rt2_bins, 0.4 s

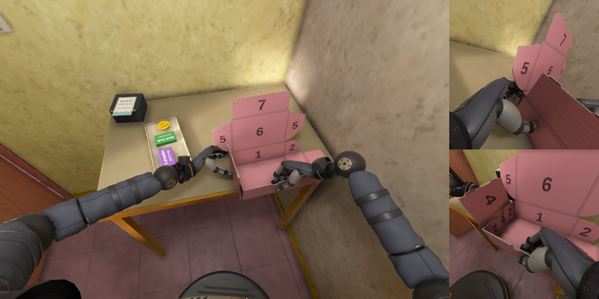R 443 -148 838, -40 47 -79, 85 51 -13, 0, tips 15 41 124, 22 54 125, 4 53 124, -13 51 121, -27 49 109. L 516 9 859, 1 -91 -41, -100 2 -8, 66, tips 15 -8 124, 21 -90 125, 4 -88 125, -13 -89 121, -28 -91 109. Base. Head 3 52. Camera 124 5 1443, 61 4 -79, 6 -100 0

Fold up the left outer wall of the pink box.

0 128 128 128 128 128 128 254 128 128 128 129 133 131 128 127 128 128 128 128 128 128 128 120 119 124 128 127 130 75 129 130 128 128 129 128 128 128 128 128 128 128 128 128 128 128 128 128 128 128
